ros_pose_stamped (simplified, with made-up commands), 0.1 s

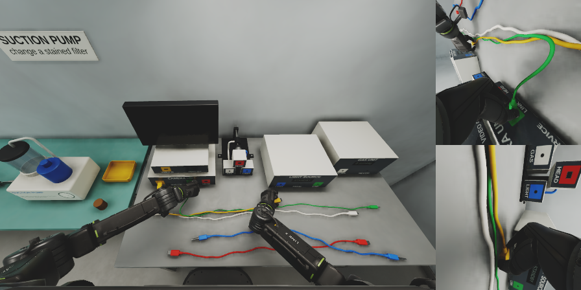R 421 -254 860, 14 -76 -64, 98 18 -1, 12, tips 12 22 104, 12 56 106, 5 36 63, -8 34 56, -18 33 50. L 477 124 897, 76 21 -62, -2 96 30, 3, tips 17 -29 105, 13 -52 107, 5 -38 53, -9 -36 47, -18 -35 43. Base. Head 0 50. Camera 129 0 1590, 64 0 -76, 0 -100 0
right_pose: {position: {x: 0.4207, y: -0.2545, z: 0.8598}, orientation: {x: 0.578, y: 0.697, z: -0.273, w: 0.324}}
right_gripper: {position: 0.0116}
right_thumb: {thumb_x: 0.0122, thumb_y: 0.0222, thumb_z: 0.1044}
right_index: {index_x: 0.0122, index_y: 0.0564, index_z: 0.1059}
right_middle: {middle_x: 0.0052, middle_y: 0.0363, middle_z: 0.0625}
right_ring: {ring_x: -0.0085, ring_y: 0.0336, ring_z: 0.0557}
right_little: {little_x: -0.0176, little_y: 0.0331, little_z: 0.0498}
left_pose: {position: {x: 0.4766, y: 0.1235, z: 0.8972}, orientation: {x: 0.051, y: 0.897, z: 0.141, w: 0.415}}
left_gripper: {position: 0.0033}
left_thumb: {thumb_x: 0.0166, thumb_y: -0.0291, thumb_z: 0.1053}
left_index: {index_x: 0.0134, index_y: -0.0520, index_z: 0.1074}
left_middle: {middle_x: 0.0055, middle_y: -0.0379, middle_z: 0.0527}
left_ring: {ring_x: -0.0090, ring_y: -0.0363, ring_z: 0.0469}
left_little: {little_x: -0.0183, little_y: -0.0350, little_z: 0.0426}
base: {forward: 0.0000, left: 0.0000, turn_left: 0.000}
head: {pan: -0.001, tilt: 0.869}

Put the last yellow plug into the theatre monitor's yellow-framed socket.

right_pose: {position: {x: 0.4208, y: -0.2550, z: 0.8576}, orientation: {x: 0.578, y: 0.698, z: -0.273, w: 0.323}}
right_gripper: {position: 0.0000}
right_thumb: {thumb_x: 0.0127, thumb_y: 0.0254, thumb_z: 0.1044}
right_index: {index_x: 0.0132, index_y: 0.0484, index_z: 0.1049}
right_middle: {middle_x: 0.0051, middle_y: 0.0367, middle_z: 0.0630}
right_ring: {ring_x: -0.0086, ring_y: 0.0343, ring_z: 0.0554}
right_little: {little_x: -0.0173, little_y: 0.0331, little_z: 0.0498}
left_pose: {position: {x: 0.4745, y: 0.1239, z: 0.8985}, orientation: {x: 0.051, y: 0.897, z: 0.141, w: 0.415}}
left_gripper: {position: 0.0041}
left_thumb: {thumb_x: 0.0173, thumb_y: -0.0279, thumb_z: 0.1052}
left_index: {index_x: 0.0124, index_y: -0.0540, index_z: 0.1064}
left_middle: {middle_x: 0.0055, middle_y: -0.0380, middle_z: 0.0527}
left_ring: {ring_x: -0.0092, ring_y: -0.0366, ring_z: 0.0467}
left_little: {little_x: -0.0177, little_y: -0.0342, little_z: 0.0433}
base: {forward: -0.0001, left: 0.0000, turn_left: 0.000}
